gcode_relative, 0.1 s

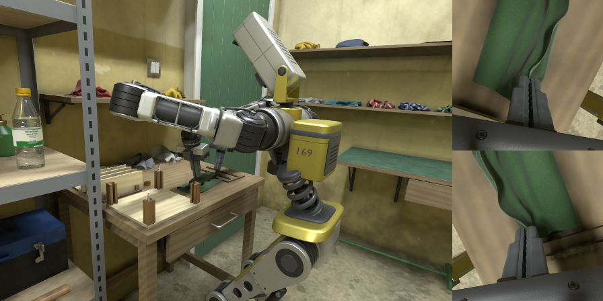R 344 -51 872, 0 26 -97, 99 -16 -4, 1. L 336 89 875, 1 -26 -97, -98 -18 4, 2. Base. Camera -298 791 1182, 57 -79 -22, -80 -59 6

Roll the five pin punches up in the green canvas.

T1 G91 G1 X7.2 Y-0.1 Z6.6 A0.0 B0.0 C0.0 S0.0
T2 G91 G1 X7.3 Y-0.2 Z5.9 A0.0 B0.0 C0.0 S0.3
